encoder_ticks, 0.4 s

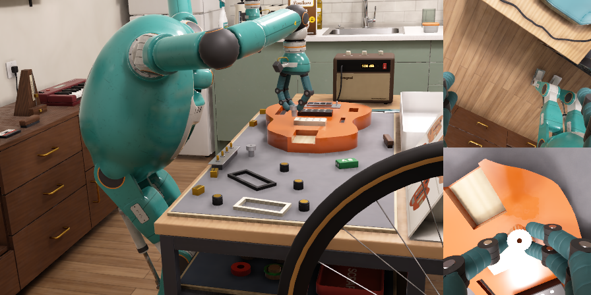R joints 98 77 -58 113 100 -98 -85, 455 -235 975, 0 0 -100, -82 57 0, 15, tips 0 -16 146, 12 17 147, -12 15 146. L joints 74 139 -48 122 -54 85 -57, 289 452 1055, 0 0 -100, 34 -94 0, 126, tips 0 75 145, 12 -74 147, -12 -74 147. Torso joints 421. Base. Camera 468 -1771 1324, -14 95 -29, 99 13 -4
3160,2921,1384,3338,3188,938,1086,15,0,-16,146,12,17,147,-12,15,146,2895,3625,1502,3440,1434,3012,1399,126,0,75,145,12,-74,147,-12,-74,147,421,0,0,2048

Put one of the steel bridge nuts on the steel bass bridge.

3250,2690,1350,3173,3146,901,833,0,0,-2,140,12,4,143,-12,7,143,2896,3626,1500,3440,1435,3011,1397,126,0,75,145,12,-74,147,-12,-74,147,421,0,0,2048
